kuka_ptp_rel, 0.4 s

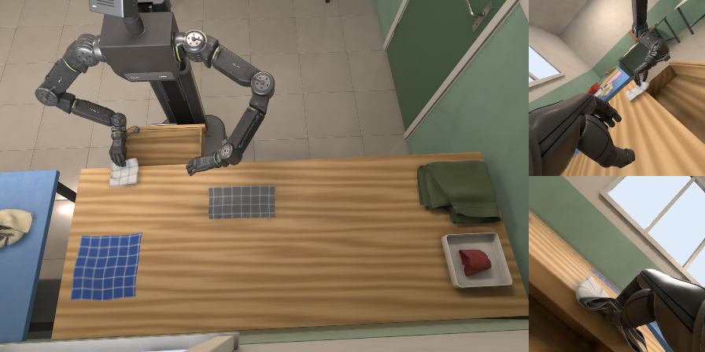R joints 14 57 -81 121 -63 -70 111, 389 -183 797, 67 3 -74, 74 3 67, 0, tips 11 29 106, 14 42 105, 4 42 106, -11 39 103, -23 40 92. L joints 75 61 -94 94 142 -50 -85, 478 178 915, 1 -34 -94, -3 94 -34, 43, tips 12 -11 105, 18 -67 106, 3 -67 105, -11 -68 103, -23 -69 92. Torso joints 724. Base. Camera 1063 432 2217, -38 2 -92, 5 100 0

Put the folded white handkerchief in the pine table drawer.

R: PTP_REL {A1 -8.58, A2 -1.64, A3 4.80, A4 1.30, A5 5.58, A6 0.70, A7 -5.06}
L: PTP_REL {A1 -0.04, A2 -0.03, A3 0.01, A4 -0.06, A5 0.02, A6 -0.01, A7 -0.05}
L: GRIP(43.5)
